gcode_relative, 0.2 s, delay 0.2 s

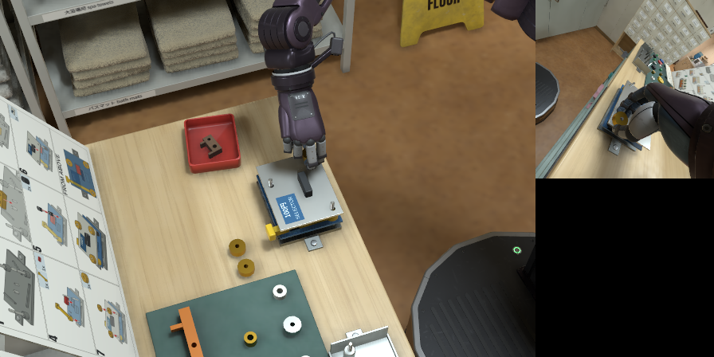R 466 -163 912, 0 0 -100, 11 99 0, 18, tips 12 23 104, 21 54 106, 5 54 105, -8 34 53, -17 33 48. Base. Camera 766 552 1923, -18 -56 -81, -94 34 -3

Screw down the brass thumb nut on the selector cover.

G91 G1 X-0.6 Y-0.7 Z-0.3 A0.0 B0.0 C-15.3 S3.3
M100 (middle) -0.3 -1.1 0.2
M100 (little) -0.3 0.0 -1.1
